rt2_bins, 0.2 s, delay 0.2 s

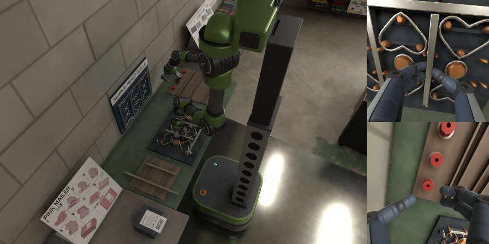R 571 -291 874, -6 -2 -100, -92 -39 6, 42, tips 0 -30 129, 12 29 131, -12 29 131. L 339 91 834, 0 -8 -100, 0 100 -8, 6, tips 0 14 144, 12 -9 146, -12 -9 146. Base. Camera -174 1029 2211, 29 -58 -76, -91 -42 -4

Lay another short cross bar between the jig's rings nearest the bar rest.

0 128 128 128 128 128 128 170 128 128 128 128 128 128 128 128 128 126 128 127 128 128 128 255 128 129 129 128 129 127 128 129 128 128 128 128
